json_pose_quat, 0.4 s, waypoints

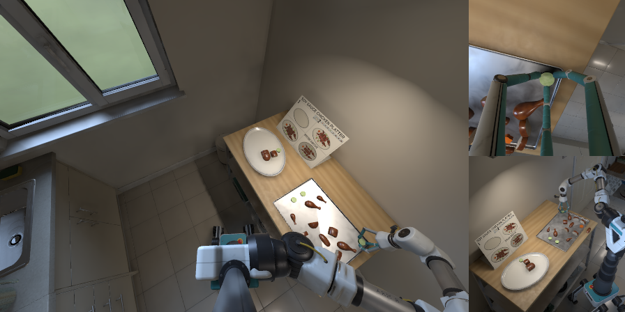R 51 -717 19, 0 1 -100, -98 -22 0, 30, tips 0 -21 200, 19 11 199, -18 10 199. Base. Camera 57 -16 1035, 49 -1 -87, -4 -100 -1
{"arm": {"position": [0.051, -0.717, 0.019], "rotation": [0.003, -0.780, 0.626, 0.004], "gripper": 0.030, "thumb": [0.000, -0.021, 0.200], "index": [0.019, 0.011, 0.199], "middle": [-0.018, 0.010, 0.199]}, "base": [0.000, 0.000, 0.000]}

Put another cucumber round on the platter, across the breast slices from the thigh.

{"arm": {"position": [0.051, -0.718, 0.051], "gripper": 0.015, "thumb": [0.000, -0.017, 0.199], "index": [0.014, 0.007, 0.198], "middle": [-0.014, 0.008, 0.198]}}
